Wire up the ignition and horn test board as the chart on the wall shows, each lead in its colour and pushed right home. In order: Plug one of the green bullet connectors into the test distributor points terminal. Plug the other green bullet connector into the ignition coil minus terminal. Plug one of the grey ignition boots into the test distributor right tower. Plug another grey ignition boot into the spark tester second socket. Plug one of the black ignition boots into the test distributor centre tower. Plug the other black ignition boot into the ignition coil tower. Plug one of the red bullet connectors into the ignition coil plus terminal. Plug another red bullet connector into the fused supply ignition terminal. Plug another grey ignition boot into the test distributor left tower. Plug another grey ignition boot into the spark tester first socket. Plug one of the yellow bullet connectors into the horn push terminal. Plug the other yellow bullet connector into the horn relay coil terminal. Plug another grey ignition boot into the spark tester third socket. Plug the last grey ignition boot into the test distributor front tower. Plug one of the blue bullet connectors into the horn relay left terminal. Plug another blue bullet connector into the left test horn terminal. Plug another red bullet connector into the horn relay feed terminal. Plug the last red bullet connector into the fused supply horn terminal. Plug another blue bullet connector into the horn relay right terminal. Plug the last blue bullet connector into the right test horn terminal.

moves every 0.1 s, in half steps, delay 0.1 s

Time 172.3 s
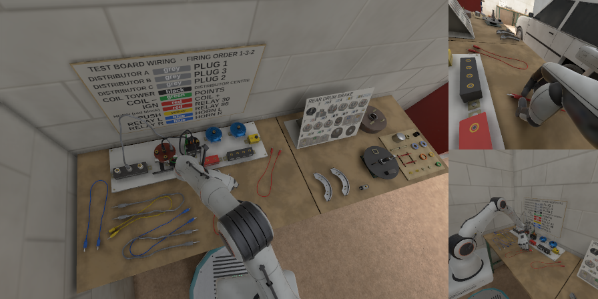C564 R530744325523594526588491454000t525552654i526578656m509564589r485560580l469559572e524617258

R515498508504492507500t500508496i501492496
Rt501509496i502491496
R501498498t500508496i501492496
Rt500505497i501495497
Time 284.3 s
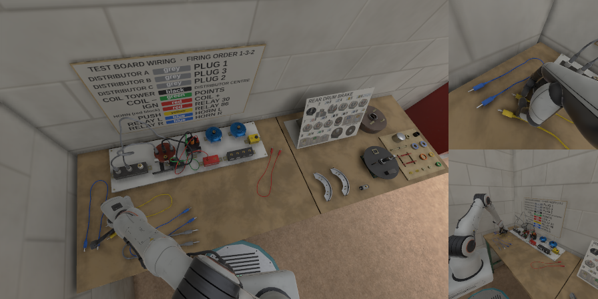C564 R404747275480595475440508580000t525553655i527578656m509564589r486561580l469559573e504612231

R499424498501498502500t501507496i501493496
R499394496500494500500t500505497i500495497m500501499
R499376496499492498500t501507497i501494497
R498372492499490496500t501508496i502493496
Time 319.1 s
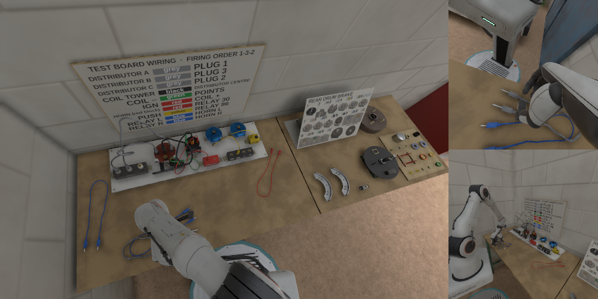C564 R481739253517596521514519403007t524546654i525588657m509561605r486557594l469555585e520597230

hold
hold
hold
hold
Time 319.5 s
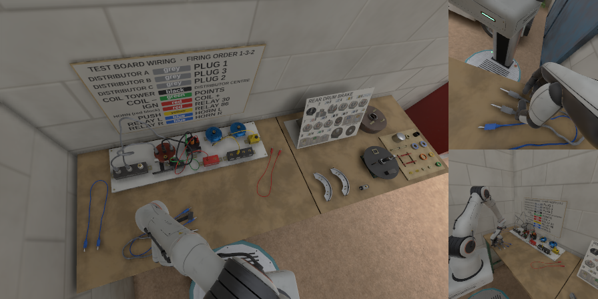C564 R481741253516597520514518403007t524546654i525588657m509561605r486557594l469555585e518599231

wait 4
R502500499
hold
hold
hold
R506500498498500501500t501497500i500502499
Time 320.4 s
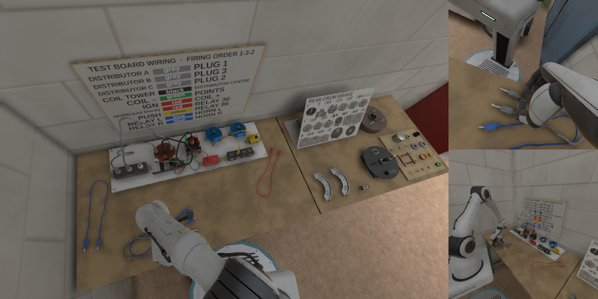C564 R481742253516597520514518403007t524546654i525588657m509561605r486557594l469555585e518599231

R510500497496498499500
R512500499496498499500t500498500i500502500
R512502499496498499500
R512502497496498499500
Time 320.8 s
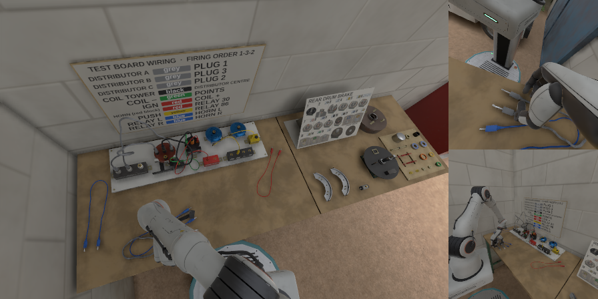C564 R483742253516597518515515402011t525544654i525590656m509562605r486557594l469555585e518599232

R512502497496498499500
R512504499496498499500
R512506499
R510506497498498499500
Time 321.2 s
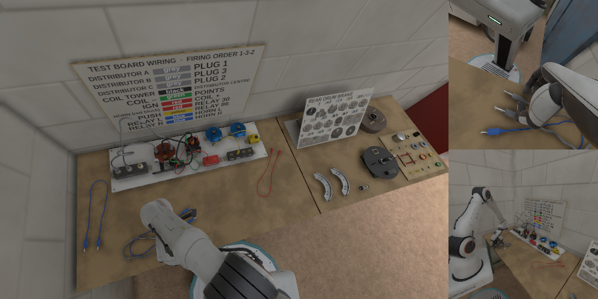C564 R485743252517597515517512402011t524544654i525590657m509562605r486557594l469555585e518600233

R508506498
R506508498498500501500
R504510499498500501500
R501510498
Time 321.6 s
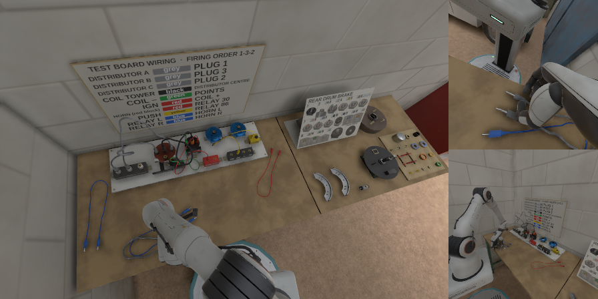C564 R486745252517598513518510402011t524544654i525590657m509562605r486557594l469555585e517601234

R502510499
R502508499
R502506499
R502498499
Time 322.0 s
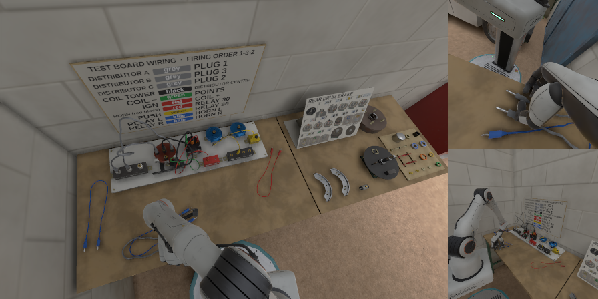C564 R486747252517598513518510402011t524544654i525590656m509562605r486557594l469555585e516602235

R502498499t500499500i499500500
hold
hold
hold
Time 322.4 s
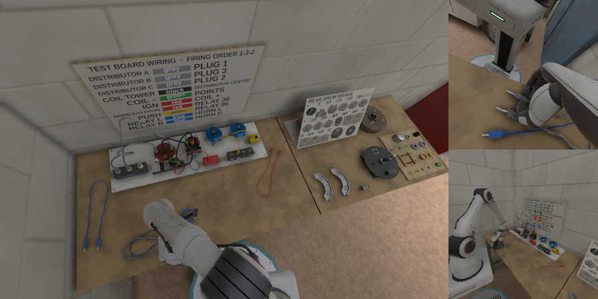C564 R486747252517598513518510402011t524543654i525590656m509562605r486557594l469555585e516602235

hold
R501500498t500500501
R501502498
hold
hold
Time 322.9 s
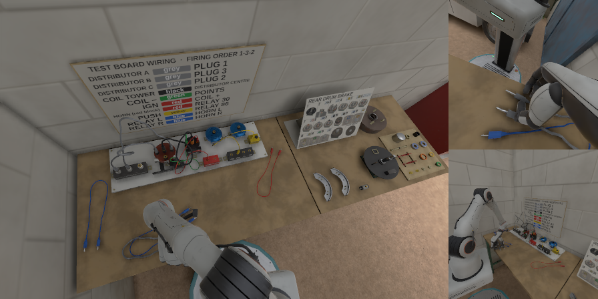C564 R486747252517598513518510402011t525543655i525590656m509562605r486557594l469555585e516602235

R502502499t499503500i500498501
R502504499t500505500i501496501
Ri501495501
R502506501t500504500i501495500
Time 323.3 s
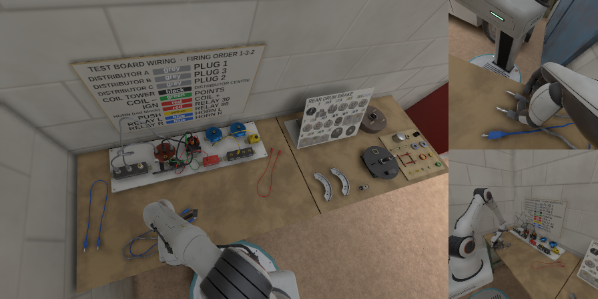C564 R486747251517598513518510402008t525546655i525588656m509562605r486557594l469555585e516602235

Ri500495500
Rt499503500i500495500
Rt500503499i500495500
Rt500500499i499500500
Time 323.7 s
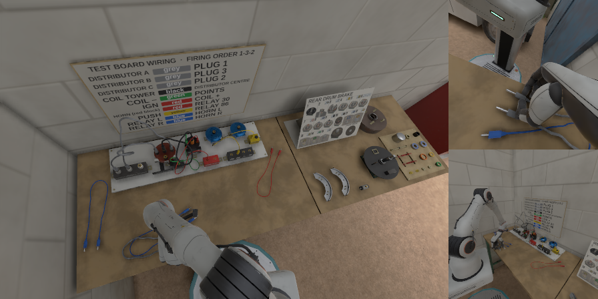C564 R486747252517598514518511402001t525549655i526582656m509562605r486557594l469555585e516602235

Rt500504498i500497498m500500498r500500498l501500498
Rt501508496i502493496m500499495r500500496l501501496
Rt501511495i502490495r500500496
Rm500500495r500500496l501501496
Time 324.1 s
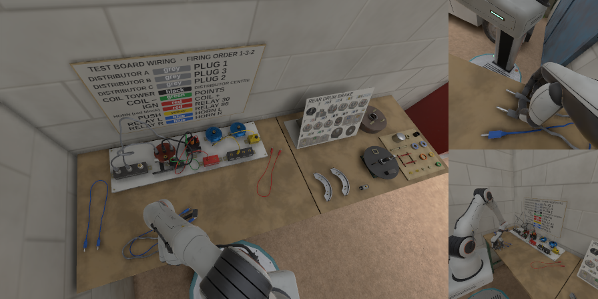C564 R486747252517598514518511402000t525550654i526580656m509561603r486557592l470556582e516602235

Rt501511496i501490495m500500495r500500496l501501497
Rr500501496l501501497
Rm500500496r500501496l500501497
Rm500500496r500501496l500501497
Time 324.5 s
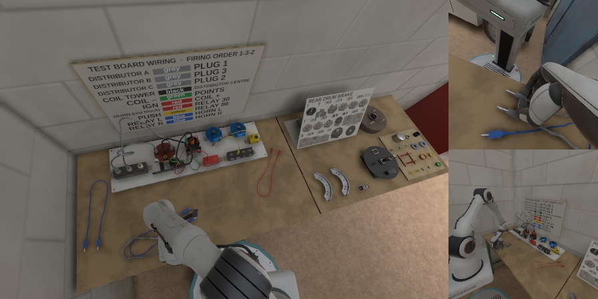C564 R486747252517598514518511402000t525551654i526579656m509561597r486557586l470557578e516602235

R502498499t502514494i503487493m500500496r500501496l500501497
R502478499t502519491i503482490m500501497l500501497
R502452499498502501500i504482490m500502498r499501497
R503416503499506502500t503520490i501481489m500502498r499502498
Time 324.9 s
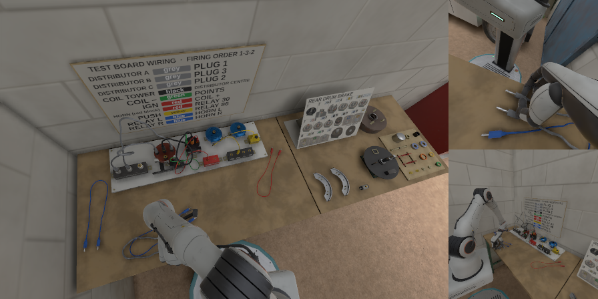C564 R486746252517598514518510402000t525552654i529579656m509561592r486558582l470559574e517602234

R506388507497512505500i500481489m500502498
R512376511496518507500r500502499
R514374513495524510500
R516376512495526510500
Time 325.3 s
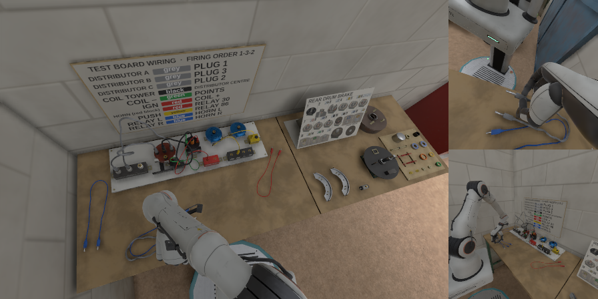C564 R487724253514598511510510401000t524552654i526579656m509564589r486560580l469559573e529591228

R515376510496524509500
R517378510496522509500
R517376510497524511500
R519376509497524511500
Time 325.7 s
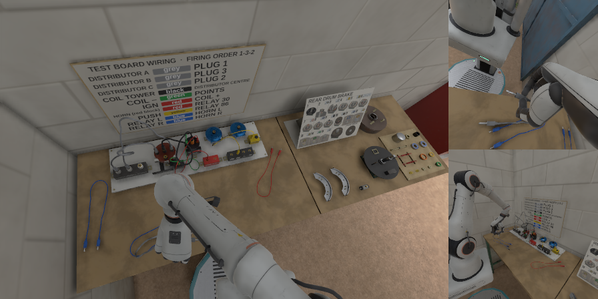C564 R489697255506600507491508401000t524552654i526579656m509564589r486561580l469559573e545582218

R521376507497524511500
R520376505498524513500
R520378505498524513500
R522378504498524513500
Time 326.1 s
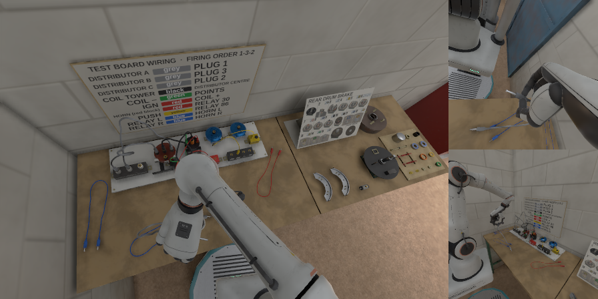C564 R493670257497600506473505404000t524552654i526579656m509564589r486561580l469559573e558578206

R524376504499526513500
R520378503499522513500
R513382501499518511500
R502400499499510504500
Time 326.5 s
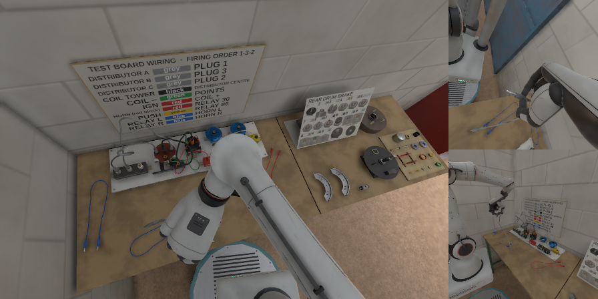C564 R496643257487599507456501410000t524552654i526579656m509564589r486561580l469559573e565577196

R491418498500504500500
R483432499
R479440498498502499500
R469452494498506499500
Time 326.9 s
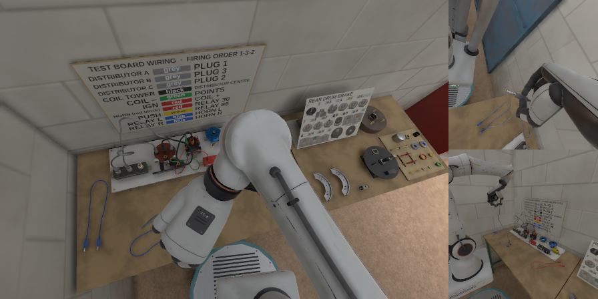C564 R495624257485599509451500413000t524552654i526579656m509564589r486561580l469559573e566577195

R459464493498512499500
R448480492498516501500
R441492492500516500500
R440498492500516500500
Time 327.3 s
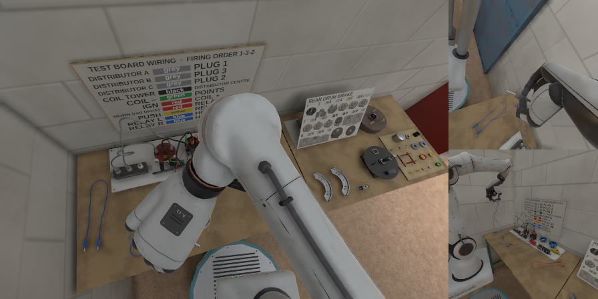C564 R486617256487599508445500417000t524552654i526579656m509564589r486561580l469559573e564577198

R435498492500520500500
R418494488501526502500
R396490484501530502500
R382490482502534501500
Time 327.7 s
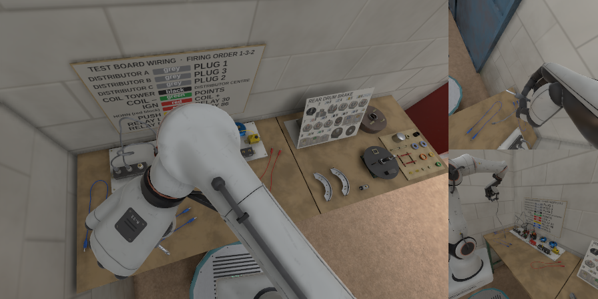C564 R470616254491599509432501426000t524552654i526579656m509564589r486561580l469559573e560577201

R380492482503536503500
R386494481504534505500
R399496481504530507500
R416496484504526507500
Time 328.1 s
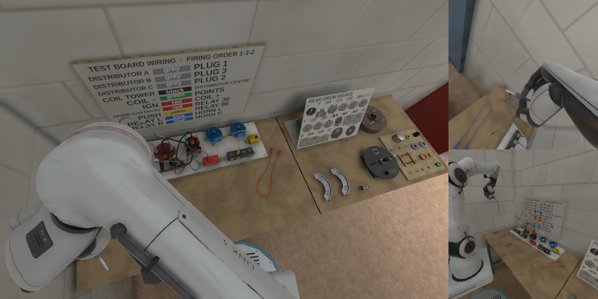C564 R445615250496599511416503446000t524552654i526579656m509564589r486561580l469559573e552578206

R434494488504522507500
R440492488504520507500
R442494487504518507500
R445504489504518505500t505520491l500500499
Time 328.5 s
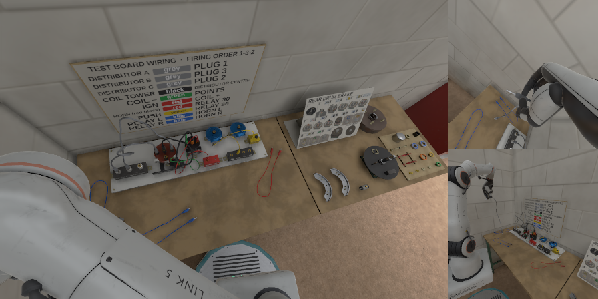C564 R429615247497599514408502461000t524552654i526579656m509564589r486561580l469559573e545580207

R452516493504516505500
R469536501504510505500
R487550506
R500558508501502504500
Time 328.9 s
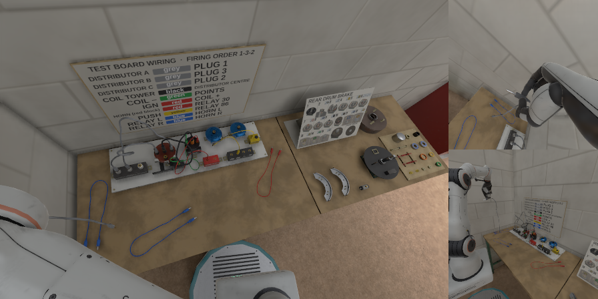C564 R418619246497599515404501472000t525552654i526579656m509564589r486561580l469559572e541581207

R503564512
R504580515
R504596520
R501608531501504502500
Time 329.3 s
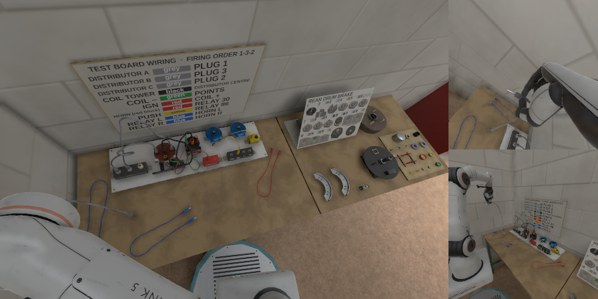C564 R418634248496599515404500473000t525552654i526579656m509564589r486561580l469559572e543580207

R499612540500510500500
R499614546500514500500
R497612549502516501500
R497612549502516501500
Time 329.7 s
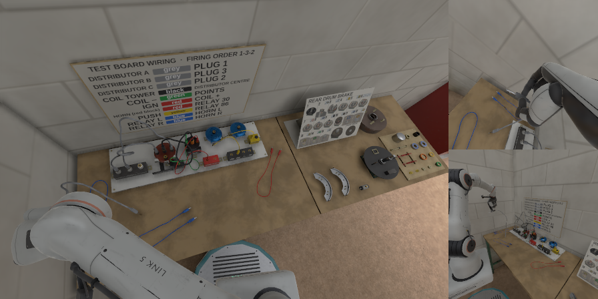C564 R417658256497599515402501479000t525552654i526579656m509564589r486561580l469559572e540581210

R497612547502516501500
R497614547502516501500
R500610550502516501500
R506596563502514501500
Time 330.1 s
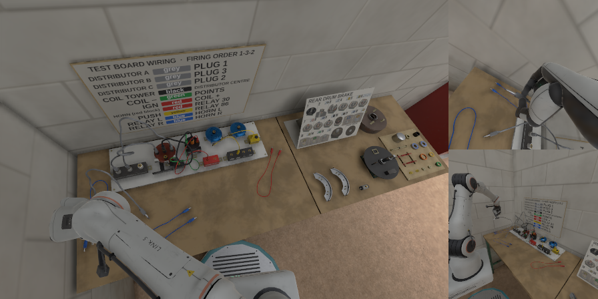C564 R416683266500599515400501491000t525552654i526579656m509564589r486561580l469559572e533585215

R512580578505510503500
R517558595505504505500t503519491i504480487
R520538600508496506500
R517518582513490511500
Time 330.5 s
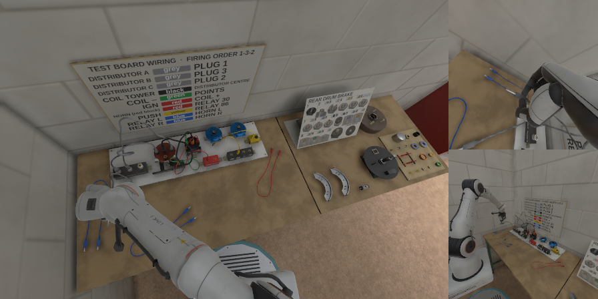C564 R417701283500599517400500498000t525552654i526579656m509564589r486561580l469559572e526591224

R512508557520486513500
R510502543524486512500
R510502537524486512500
R511502538524486510500
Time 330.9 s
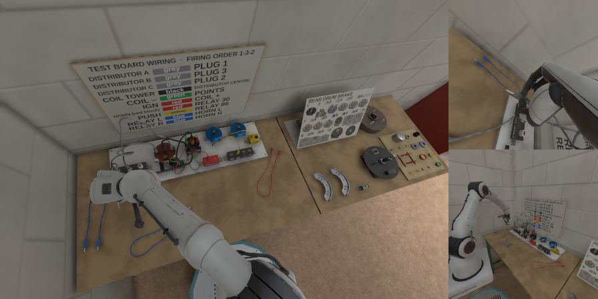C564 R419704298490595528401493488000t525552654i528579656m509564589r486561580l469559572e526593230

R512502540522486510500
R510502541522488510500t503517492i502482488
R512504540524488510500t503518492i502481488
R511506538526486509500t503519491i502480487
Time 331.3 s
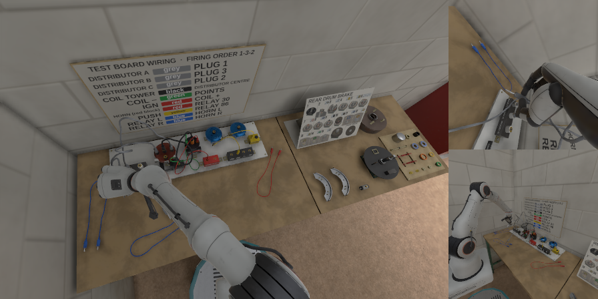C564 R420704307479588542403488477000t525552654i528579656m509564589r486561580l469559572e528594233

R512506540526486511500t503517492i501481488
R511506538529488513500t503520491i502480487
R512508540530488512500t503518492i502482488r499501499
R512510542533490513500t504520491i503480487
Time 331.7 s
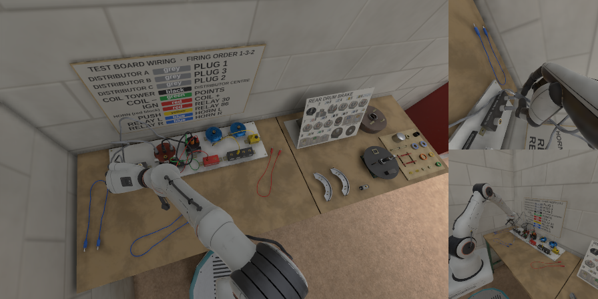C564 R421705317467577555407486465000t525552654i527579656m509564589r486561580l469559572e528596237

R513512544538490516500
R513516544544492516500
R511516547549494519500
R511520545554494520500
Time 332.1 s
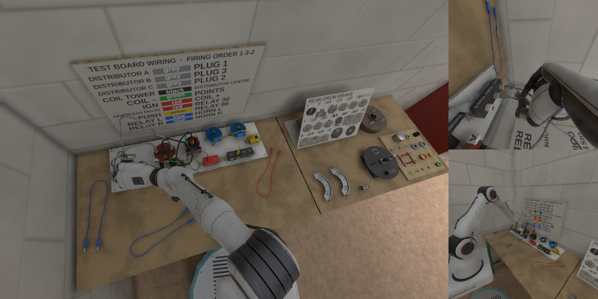C564 R423707328455555571412487455000t526552654i526579656m509564589r485562579l469559572e527600243

R510522541551498519500
R505530532537500514500
R502534520521500507500
R500522508509500504500
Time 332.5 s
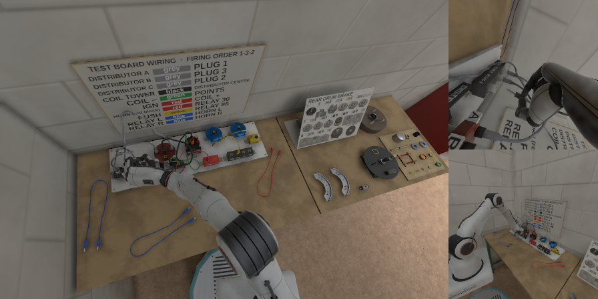C564 R424711337449523583414492449000t526552654i526579656m509564589r485562579l469559572e523612253

hold
hold
R501498498t502515493i503484490m500500499l500501500
Rt502511496i503488493m500501498r500501498l500501499
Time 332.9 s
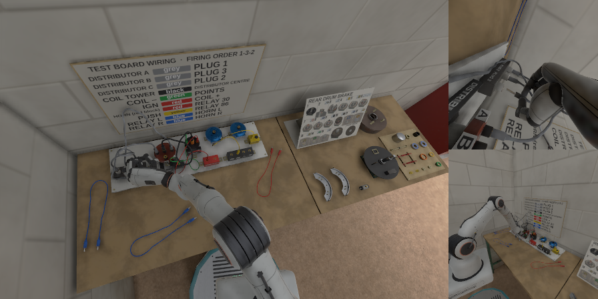C564 R424713339449519584414492449000t526552654i526579656m509564589r485562579l469559572e522615255

Rt501508497i502490494r500501499
Rl501500500
Rm500499501r500500501
hold
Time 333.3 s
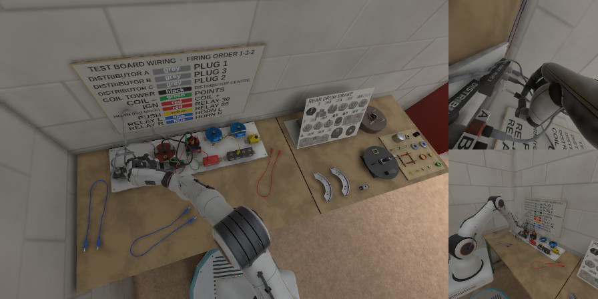C564 R424714339448519584414493449000t526551655i526579656m509565587r485562578l468560571e521615255

hold
hold
hold
hold
hold
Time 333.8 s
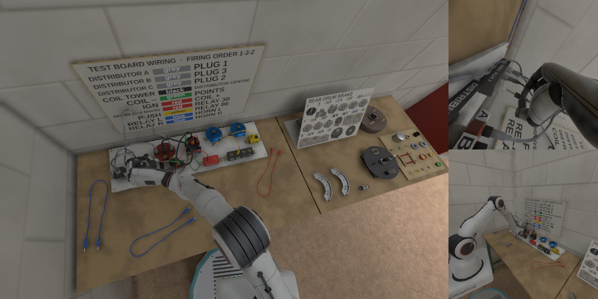C564 R424714339448519584414493449000t526551655i526579656m509564588r486562579l468560571e521615255

R503498497502500499500
R502498493505500496500
R502500493507500496500
R502500493505500496500
R503502495504500499500t501510496i502489494r500499500l501499501
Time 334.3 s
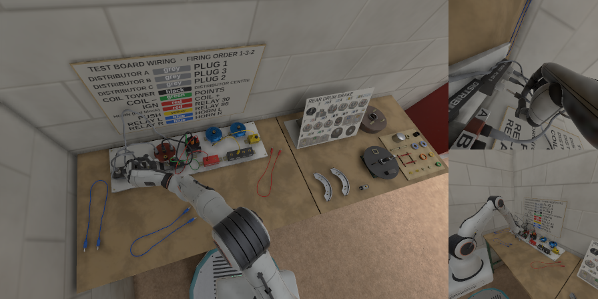C564 R424714338449517584414496449000t526551655i526579656m509564588r486562579l468560571e521615254

R503502497t501509496i502490494
R501504498
R502504499
R501504498
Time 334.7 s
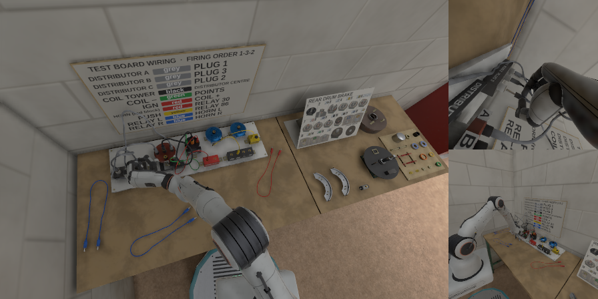C564 R424715338449516584414497449000t525551655i526579656m509564588r486561579l469559572e521616255

R502504499
R501506498t501510496i502489493
R501496498t502512495i503487492m500500501
R503496497t503513495i503486492
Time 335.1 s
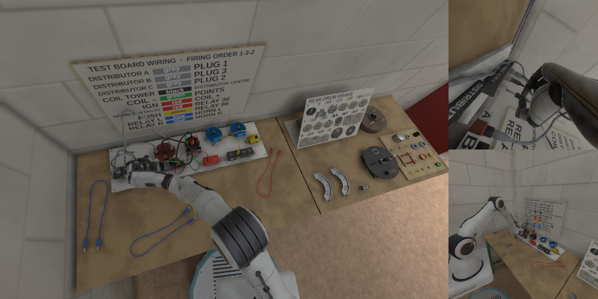C564 R424715338449516584414497449000t525551655i526579656m509564588r486561579l469559572e521616255

hold
hold
R502498499
hold
Rt502510496i502489493m500500499r500501499l500501499
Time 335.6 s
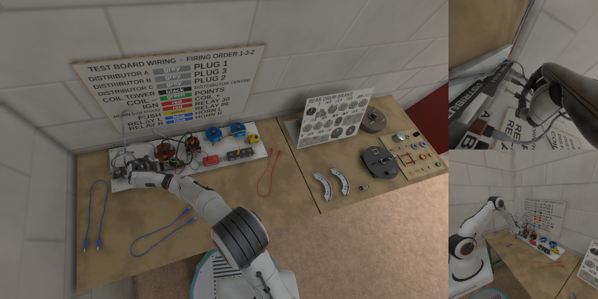C564 R424715338449516584414497449000t525551655i527579656m509564589r486561579l469559572e521616255

R501494498t501508497i501490494l500501500
R501492498t501509496i501489493
R503492497499500498500i501490494
R505496496497500497500t501509496i502490494
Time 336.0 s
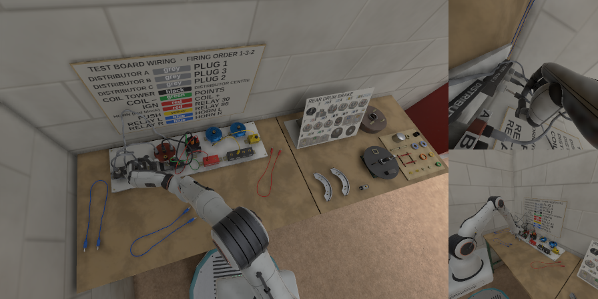C564 R424715338449516584414497449000t525551655i526579656m509564588r486562579l468560572e521616255

R505496496497500497500
R503496497497500497500
hold
R501498498
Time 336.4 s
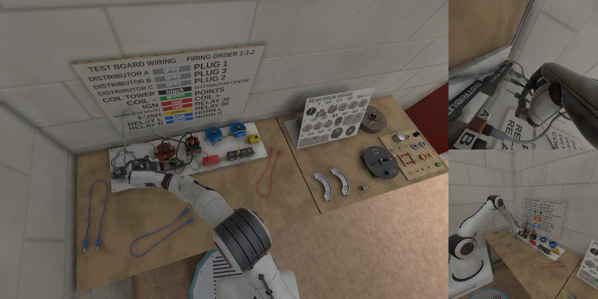C564 R424715337449520584414498449000t525551655i526579656m509564588r486562579l468560572e522614254

R501502498
R501504498
R501504498
R501502498
